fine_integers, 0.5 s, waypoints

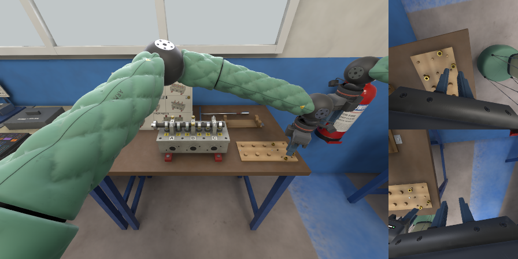R 652 -564 152, 0 0 -100, 14 -99 0, 28. L 572 -402 64, -1 1 -100, -90 44 1, 21. Base. Head 0 39. Camera 147 -10 531, 77 0 -64, 0 -100 -1
65197,-56424,15150,31326,2245,-20,2778,57235,-40225,6391,16656,-26629,-143,2066,0,0,0,0,6815

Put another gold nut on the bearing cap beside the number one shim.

65228,-56286,15214,31330,2247,-20,2778,57140,-40431,5584,16646,-26630,-66,2065,0,0,0,-5,6816
